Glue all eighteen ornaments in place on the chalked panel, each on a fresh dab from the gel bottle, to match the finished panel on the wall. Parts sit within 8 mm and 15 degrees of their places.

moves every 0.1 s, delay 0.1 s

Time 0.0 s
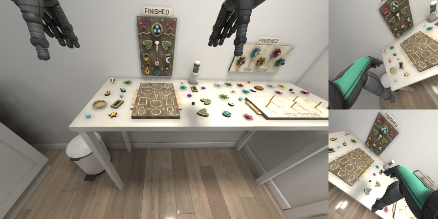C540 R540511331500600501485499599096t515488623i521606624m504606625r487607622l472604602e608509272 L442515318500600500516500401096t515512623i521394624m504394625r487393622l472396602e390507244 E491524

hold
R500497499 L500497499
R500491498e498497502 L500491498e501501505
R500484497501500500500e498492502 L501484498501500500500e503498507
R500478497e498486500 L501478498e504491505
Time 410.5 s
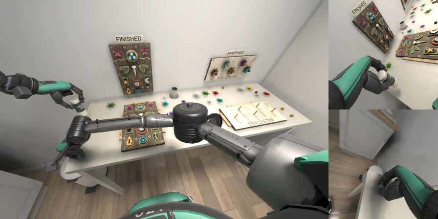C547 R412620295500600500401500513008t515533625i524557626m506557625r490540564l479539558e520563297 L403584337505599510454511412028t515475624i524433625m506432625r490457555l478458551e378552230 E488542

Lt501491498i499503499m500504498
hold
Rt501506499r500500499l500501499
hold
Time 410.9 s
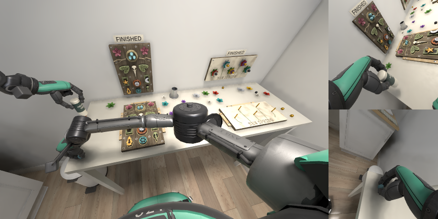C547 R412620295500600500401500513008t515533625i524557626m506557625r490541562l478539556e520563297 L403584337505599510454511412028t515475624i523433625m506432625r490457555l478458551e378552230 E488542

hold
R500494500
R501485501
R504474505
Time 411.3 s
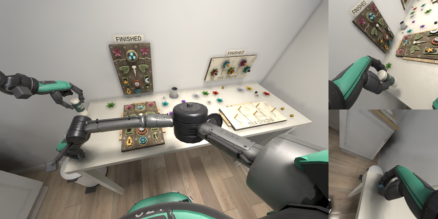C547 R412619295500600500401500513008t515533625i524557626m506557625r490541561l478540555e520563297 L403584337505599510454511412028t515475624i523432625m506432625r490457555l478458551e378552230 E488542

R508467510
R516471523500499500500
R523482536e523484517
R525491542e524482516
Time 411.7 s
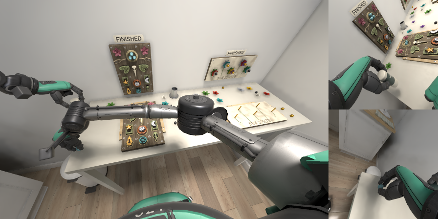C547 R417606303500600500401500512008t515534625i524557626m506557625r490541561l478540555e527556304 L403584337505599510454511412028t515475624i523432625m506432625r490457555l478458551e378552230 E488542

R525495544e522489512
R524498545500499500500e520497507
R523499545e516500505
R523499545e513500504
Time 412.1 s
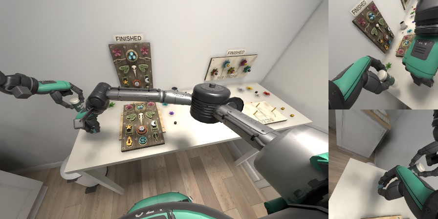C547 R426604320500600500401500511008t515534625i524557626m506557625r490541561l478540555e534553307 L403584337505599510454511412028t515475624i523432625m506432625r490457555l478458551e378552230 E488542

R523500545500499500500e512500502
R524500545
R525500544
R527500543
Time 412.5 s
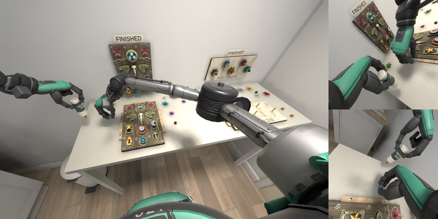C547 R438604342500600500401500510008t515534625i524557626m506557625r490541561l478540555e539553309 L403584337505599510454511412028t515475624i523432625m506432625r490457555l478458551e378552230 E488542

R529499541
R534500537500499500500 Lt499491498
R538500533
R538502528501499500500
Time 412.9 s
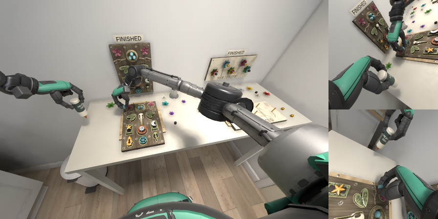C547 R449604358500600500400500510008t515534625i524557626m506557625r490541561l478540555e542553309 L403584337505599510454511412028t515475624i523432625m506432625r490457555l478458551e378552230 E488542

R535504524e515499502
R524506517e508499501
R513506511500500500500
R505504505
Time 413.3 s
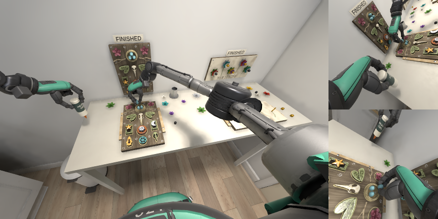C547 R464606368500600500400500509008t515534625i524557626m506557625r490541561l478540555e547553310 L403584337505599510454511412028t514475624i523433625m506432625r490457555l478458551e378552230 E488542

hold
hold
hold
hold
R500501499
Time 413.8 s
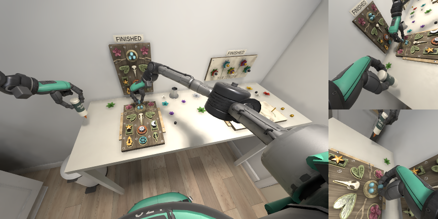C547 R465607370500600500400500509008t515534625i524557626m506557625r490541561l478540555e547554310 L403584337505599510454511412028t514475624i523433625m506432625r490457555l478458551e378552230 E488542

R501502497
R502504497500501500500
R502505498 Lt501491498
R501505499
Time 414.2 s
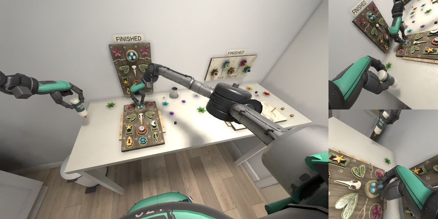C547 R466608369500600500400500509008t515534625i524557626m506557625r490541561l478540555e548555310 L403584337505599510454511412028t514475624i523433625m506432625r490457555l478458551e378552230 E488542

R500505500
R500505500
R500505500
R500505500
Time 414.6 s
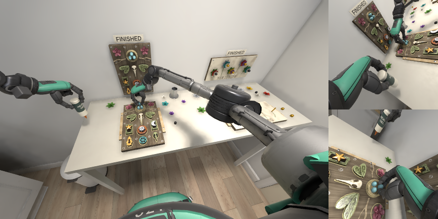C547 R466611369500600500400500509008t515534625i524557626m506557625r490541561l478540555e548556309 L403584337505599510454511412028t514475624i523432625m506432625r490457555l478458551e378552230 E488542

R500505500
R500505500
R500505499
R500506499
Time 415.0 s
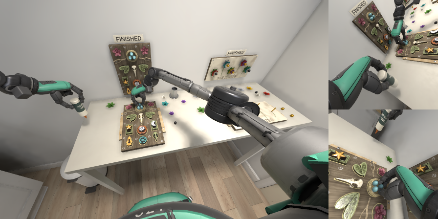C547 R466613369500600500400500509008t514534625i524557626m506557625r490541561l478540555e547557309 L403584337505599510454511412028t514475624i523432625m506432625r490457555l478458551e378552230 E488542

R500499500
Rm500500501
hold
hold
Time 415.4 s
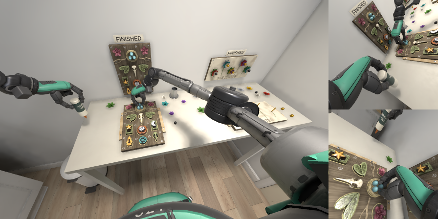C547 R466613369500600500400500509008t514534625i524557626m506557625r490541561l478540555e547557309 L403584337505599510454511412028t514475624i523432625m506432625r490457555l478458551e378552230 E488542

hold
hold
R500500499t502505498i500497499
Rt501502500i500499500
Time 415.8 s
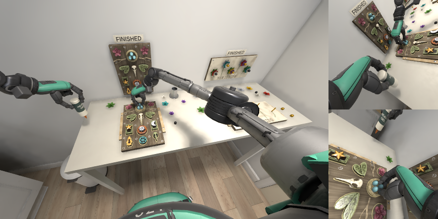C547 R466613369500600500400500509008t514534625i524557626m506557626r490541561l478540555e547557309 L403584337505599510454511412028t514475624i523432625m506432625r490457555l478458551e378552230 E488542

Rt500499500i500501500m500501500
Rt500498500m500502500
Rt500498500i499502500m500503500
Rt500497500i500503500m500503500
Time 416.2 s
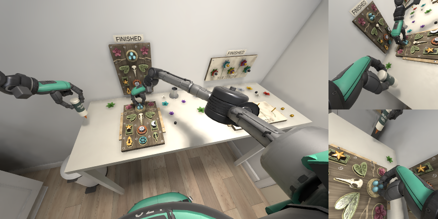C547 R466613369500600500400500509011t514532625i524558626m506558625r490541561l478540555e547557309 L403584337505599510454511412028t514475624i523432625m506432625r490457555l478458551e378552230 E488542

Rt500496500i500504500m500505500
Rt501496500
Rt501496500m500502500
hold
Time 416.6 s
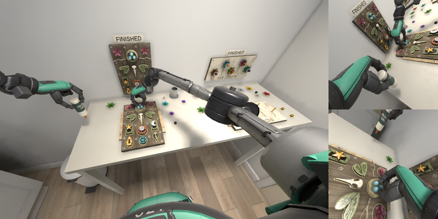C547 R466613369500600500400500509019t514529625i524562626m506563625r490541561l478540555e547557309 L403584337505599510454511412028t514475624i523432625m506432625r490457555l478458551e378552230 E488542

hold
hold
R501494499
R502488497500499500500t501497500i500503499m500502500r500500501l500500501
R509485487500497500500t501500500r500500502l501499502
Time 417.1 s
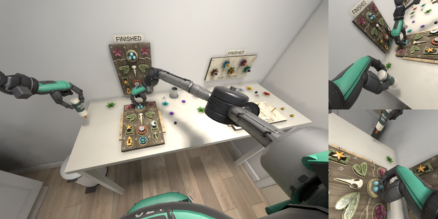C547 R466612369500600500400500509021t514527625i524562626m506563625r490541561l478540555e547557309 L403584337505599510454511412028t514475624i523432625m506432625r490457555l478458551e378552230 E488542

R516487475500495500500t500502500i500502500m500501500r500499503l501499503 Lt502491498
R523492465500493500500t500503500r500499503
R526497459499491500500r500500502l500500502
R527500457499491500500r500500502e544503491
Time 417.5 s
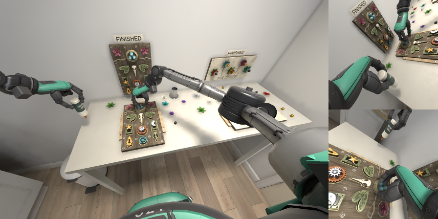C547 R473607357500600501400500501022t515528625i524565626m506565625r490540564l479539558e566558308 L403584337505599510454511412028t515475624i523432625m506432625r490457555l478458551e378552230 E488542

R526501457499491500500l500500501
R524503460499491500500
R521505464499492500500
R515505475499494500500
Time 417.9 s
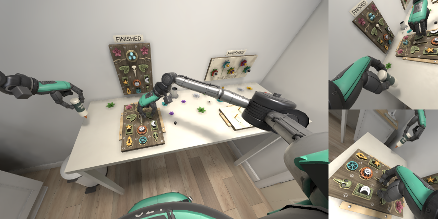C547 R483608342500600501401500489021t515528625i524565626m506565625r490540566l478539559e579559305 L403584337505599510454511412028t516475624i523432625m506432625r490457555l478458551e378552230 E488542

R509505485499496500500
R504503493
Lt499491498
R500500500
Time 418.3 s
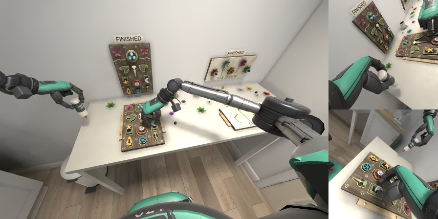C547 R487610334499600500401499483021t515528625i524565626m506565625r490540566l478539559e585560302 L403584337505599510454511412028t516475624i523432625m506432625r490457555l478458551e378552230 E488542

hold
hold
R500502501500494500500
R500504502500488500500
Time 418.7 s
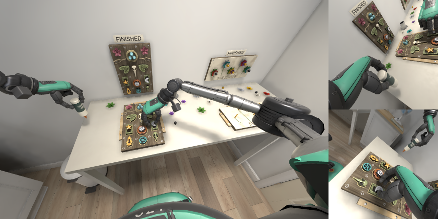C547 R487610334500600500402500482021t515528625i524565626m506565625r490540566l478539559e584561302 L403584337505599510454511412028t515475624i523432625m506432625r490457555l478458551e378552230 E488542

R499506501500491500500
R499508500
R500508500
R501505500
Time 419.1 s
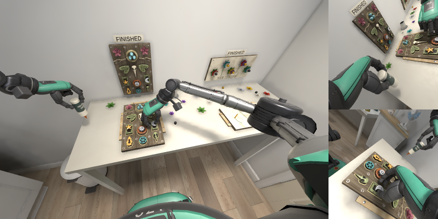C547 R487613334500600500404500471021t515528625i524565626m506565625r490540566l478539559e582562302 L403584337505599510454511412028t515475624i523432625m506432625r490457555l478458551e378552230 E488542

hold
hold
Rt500503500i500496500m500497500
Rt500505500i500493500m500495500
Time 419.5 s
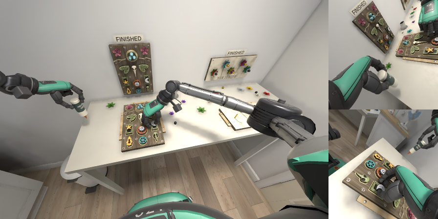C547 R487614335500600500404500472021t515529625i524565626m506565625r490540566l478539559e582562302 L403584337505599510454511412028t515475624i523432625m506432625r490457555l478458551e378552230 E488542

Rt500506500i500493500m500495500
Rt500506500i500493500m500495500
Rt500502499i500493499m500495500
Rt500504499i499497499m500499500
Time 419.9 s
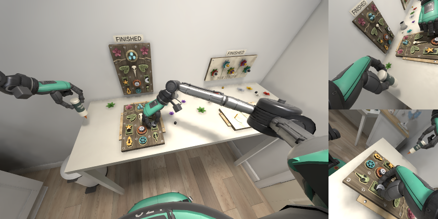C547 R487614335500600500404500472011t515532625i524558627m506559626r490540566l478539559e582562302 L403584337505599510454511412028t515475624i523432625m506432625r490457555l478458551e378552230 E488542

Rt501507498i499496498m500499499r500501498l501500499
Rr500500497l501500498
R500501500i499497499r500500497l501500497
Rr500500497
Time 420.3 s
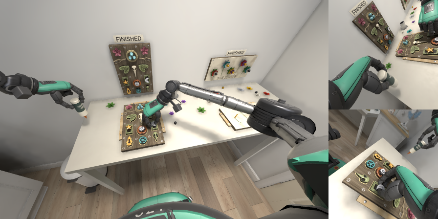C547 R487614335500600500404500472010t515532625i524557626m506559625r490540564l479539558e582562302 L403584337505599510454511412028t515475624i523432625m506432625r490457555l478458551e378552230 E488542

hold
Rm500498499r500501498l500501499
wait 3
R500500500
R500499500
hold
R500498500
hold
hold
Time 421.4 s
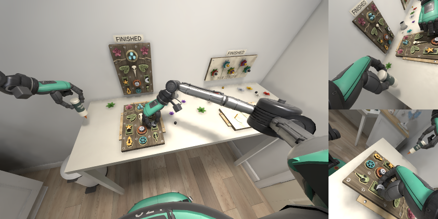C547 R487614334500600500404500472010t515533625i524558626m506559625r490541561l479540555e582562302 L403584337505599510454511412028t515475624i523432625m506432625r490457555l478458551e378552230 E488542

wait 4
Rt500503499i500498499m500499499
Rt500499500i500499500m500500501
Ri500501500m500501500
R500499499t500498500i500502500m500502500 Lt501491498i500503500m500504499
Rt500498500i500503500m500503500
Rt500497500i500503500m500504500
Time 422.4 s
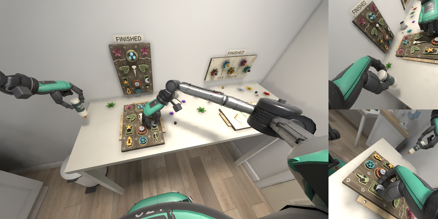C547 R487613334500600500404500472014t515531625i524559626m506560625r490541561l479540555e582562302 L403584337505599510454511412028t515475624i524432625m506432625r490457555l478458551e378552230 E488542

R500500500t500498500i499505500r500500502l500500501
Rt500500499l500500502
Rt500501500i500502500r500499503
Rt500501500i500500499r500500502l500500502
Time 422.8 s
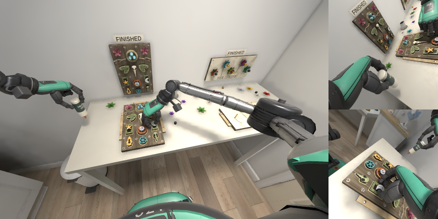C547 R487613334500600500404500472019t515529625i524564626m506564625r490540564l479540558e582562302 L403584337505599510454511412028t515475624i524432626m506432625r490457555l478458551e378552230 E488542

Rr500500502
Rr500500502l500500501
Rl500499501
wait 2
R500495500 L501499495
R500490500e501493503 L502499490
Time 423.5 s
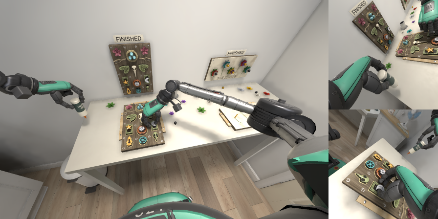C547 R487613334500600500404500472019t515530625i524564625m506564625r490540566l478539559e582562302 L403584337505599510454511412028t515475624i524432626m506432625r490457555l478458551e378552230 E488542

R501483499 L504499483
R501478499 L505500479
R500480500 L504499481
R500487500 L503499487
